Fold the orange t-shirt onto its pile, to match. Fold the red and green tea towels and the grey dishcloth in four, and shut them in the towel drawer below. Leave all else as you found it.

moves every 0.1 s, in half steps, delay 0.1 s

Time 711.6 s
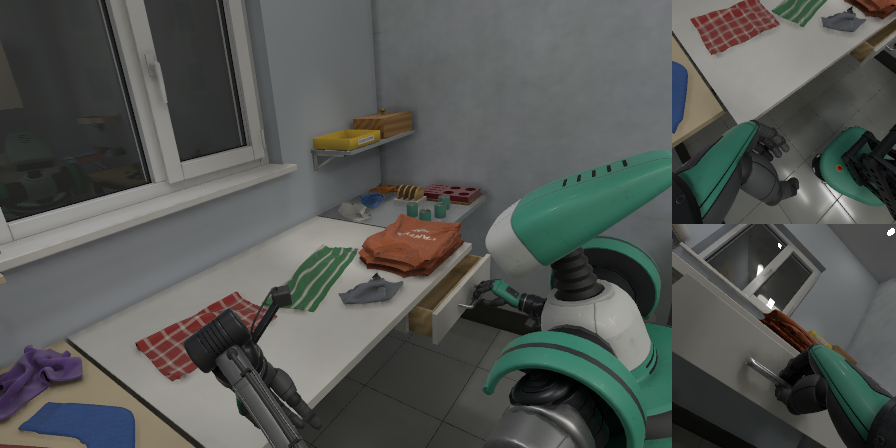C520 R600690547434553553458415532000t515542623i521553624m505550625r487556621l472558610e662684434 L475624371563577487545450426040t515480624i521425626m504426625r487425622l472423609e508619310

R511496489
R511494489
R511494489
R509496490
R509496490
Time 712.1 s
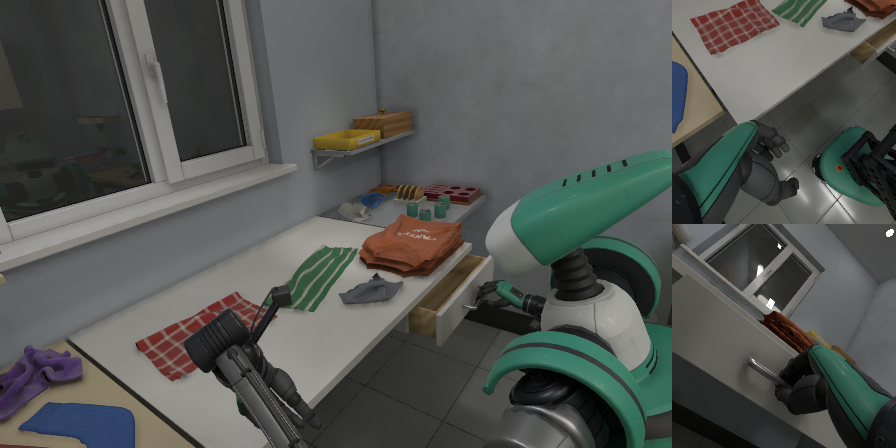C520 R602690545434553553458415532000t515542623i521553624m505550624r487556621l472558610e662684432 L475624371563577487545450426040t515480624i521425626m504426625r487425622l472423609e508619310

R511494489
R511494489
R511494489
R511494489
R511494489
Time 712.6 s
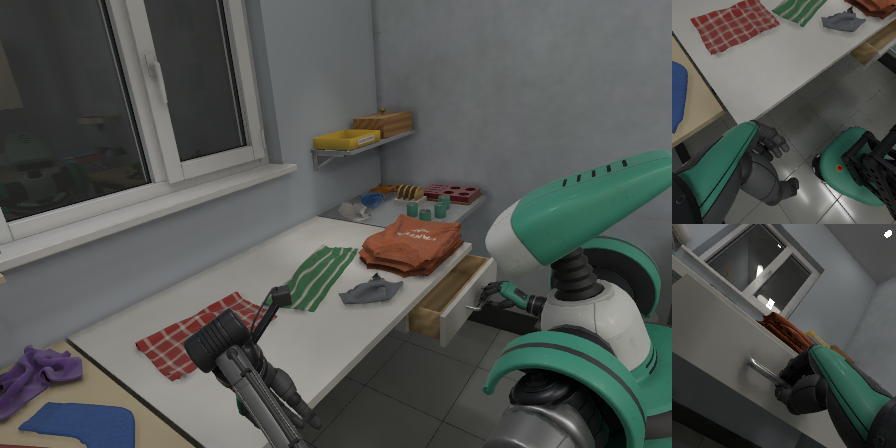C520 R605690543434553553458415532000t515542623i521553624m505550624r487556621l472558610e663683430 L475624371563577487545450426040t515480624i521425626m504426625r487425622l472423609e508619310

R511494489
R511494489
R511494489
R511494489
R509494490
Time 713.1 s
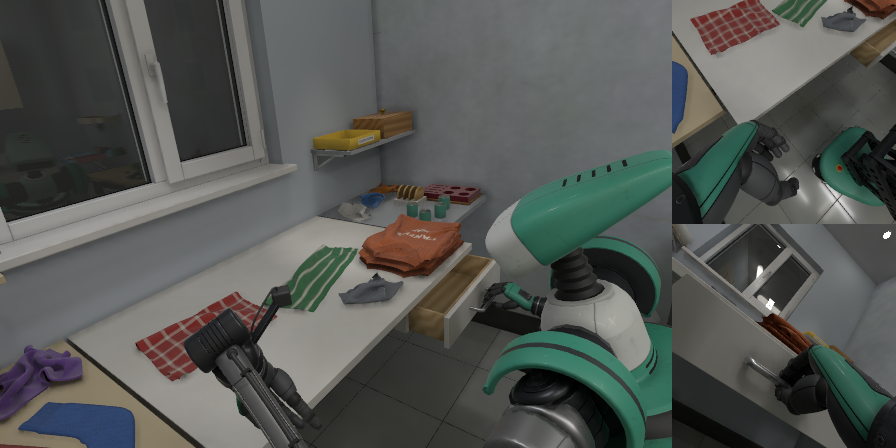C520 R607690541434553553458415533000t515542623i521553624m505550624r487556621l472558610e663683428 L475624371563577487545450426040t515480624i521425626m504426625r487425622l472423609e508619310

R509494490
R511494489
R511494489
R511494489
R511494489
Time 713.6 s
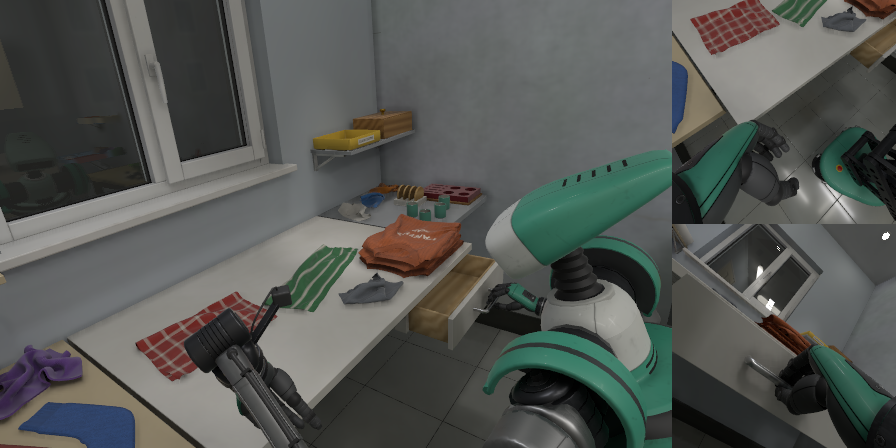C520 R610690539434553553458415533000t515542623i521553624m505550624r487556621l472558610e663682426 L475624371563577487545450426040t515480624i521425626m504426625r487425622l472423609e508619310

R511494489
R511494489
R511494489
R511494489
R511494489
